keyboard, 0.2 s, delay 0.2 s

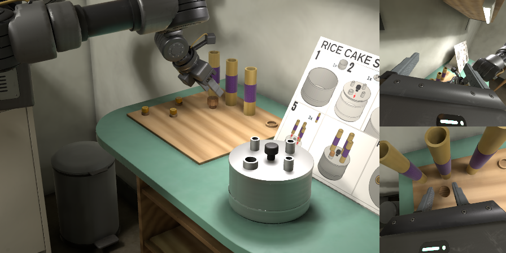R 54 670 1602, 51 77 39, 61 0 -80, 45. L -71 373 1721, 92 7 -38, -38 3 -92, 110. Camera 734, 0 44 90, 100 1 0

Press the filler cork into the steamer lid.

R> f3
